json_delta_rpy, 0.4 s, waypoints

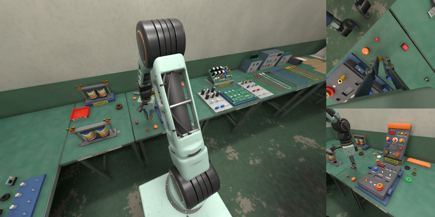R 492 15 69, -1 0 -100, 49 87 0, 14. Base. Camera -6 105 682, 64 -26 -72, -37 -93 0

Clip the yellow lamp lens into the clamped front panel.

{"arm": {"position": {"x": 66.8, "y": -132.0, "z": 61.9}, "rotation": {"roll": 0.3, "pitch": 0.2, "yaw": 1.3}, "grip": 0.00}}
